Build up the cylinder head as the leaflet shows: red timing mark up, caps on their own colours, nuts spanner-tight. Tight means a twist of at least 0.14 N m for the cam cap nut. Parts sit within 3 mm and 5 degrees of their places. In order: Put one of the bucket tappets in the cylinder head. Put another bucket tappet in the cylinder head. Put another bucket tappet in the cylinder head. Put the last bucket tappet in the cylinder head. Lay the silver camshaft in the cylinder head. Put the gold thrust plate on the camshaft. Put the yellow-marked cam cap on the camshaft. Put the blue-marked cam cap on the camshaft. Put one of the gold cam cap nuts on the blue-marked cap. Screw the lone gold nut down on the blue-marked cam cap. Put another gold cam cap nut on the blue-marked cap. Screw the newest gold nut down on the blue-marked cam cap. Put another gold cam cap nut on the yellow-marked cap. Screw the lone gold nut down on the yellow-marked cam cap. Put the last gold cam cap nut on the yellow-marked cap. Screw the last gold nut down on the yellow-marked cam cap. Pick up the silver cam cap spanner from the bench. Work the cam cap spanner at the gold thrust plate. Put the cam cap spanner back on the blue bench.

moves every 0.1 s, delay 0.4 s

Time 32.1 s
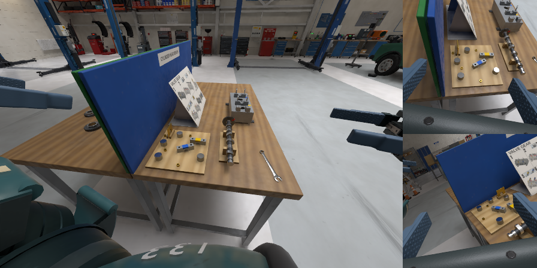C538 R564536304413507549549514586110e606594237 L436522303528550582593507464110e375552243 E525538

hold
R500498500 L500498500
R500492500e500492500 L500492500e500492500
R500484500e500484499 L500484500e500484500
R500477500e500477500 L500477500e500477500
R500473500e501475502 L500473500e499473502
R500474500e501475502 L500473500e499473502
R500477500e501477501 L500477500e500476501
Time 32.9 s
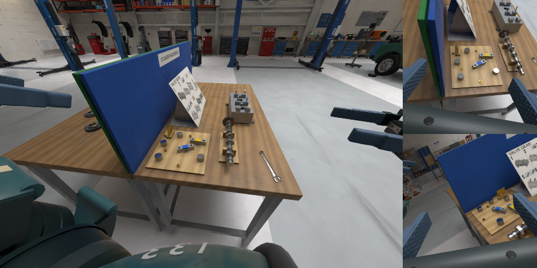C538 R564535304413507549549514586110e606595237 L436521303528550582593507464110e375552244 E525538

R500479500e500479500 L500479500e500479500
R500479500e500479500 L500480500e500480500
R500479500e500479500 L500479500e500479500
R500479500e500479500 L500480500e500480500
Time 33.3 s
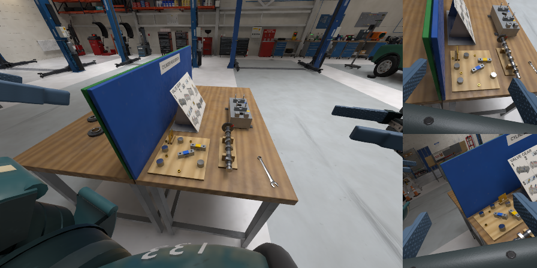C538 R564534304413508549549514586110e606594238 L436520303528550582593507464110e375551244 E525538

R500482500e499481498 L500482500e501482498
R500488500e497485496 L500488500e501488497
hold
L500499500
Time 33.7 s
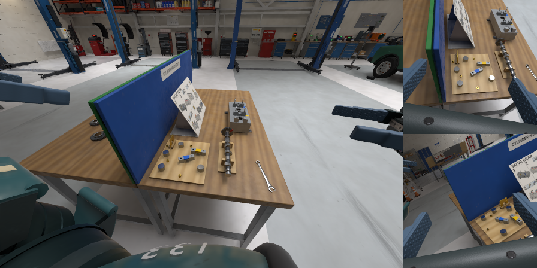C538 R564534304413508549549514586110e606594238 L436520303528550582593508464110e375551244 E525538

hold
hold
R500499500
hold
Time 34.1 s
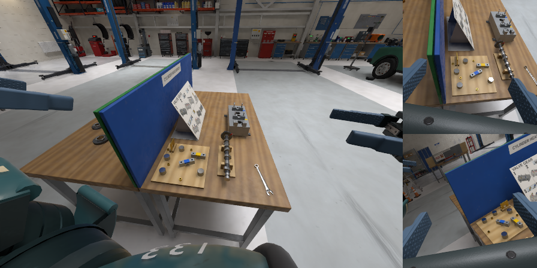C538 R564536304413508549550514586110e605594237 L436522303528550582593508464110e375552243 E525538

B501498500
B503496499
B505492498
B506489497
B508487497
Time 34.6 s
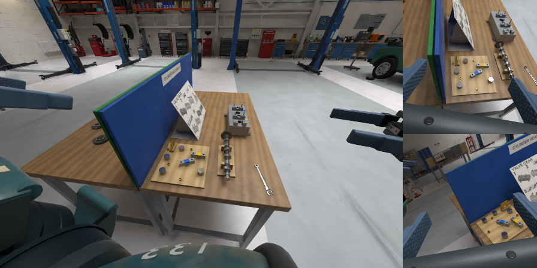C538 R564536304413507549549514586110e605594237 L436522303528550582593507464110e375552243 E525538

B510484496
B512481495
B513479495
B514477494
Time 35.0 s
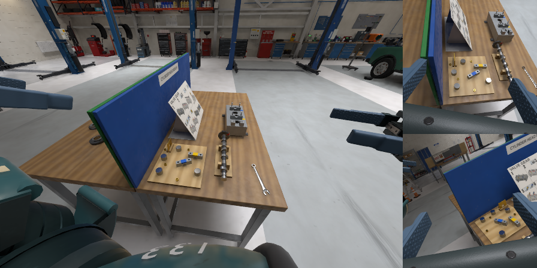C538 R564536304413507549550514586110e605594237 L436522303528550582593507464110e374552243 E525538

B515474494
B517472493
B518470493
B520468492
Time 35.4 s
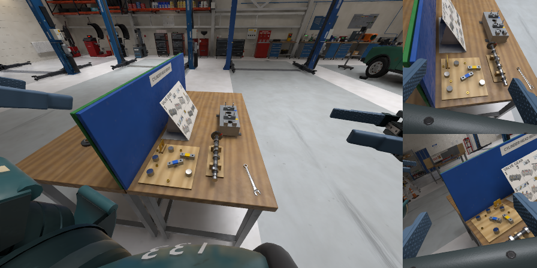C538 R564536304413507549550514586110e604594237 L436522303528550582593508464110e373552243 E525538

B521465491
B522464491
B522463491
B523462491
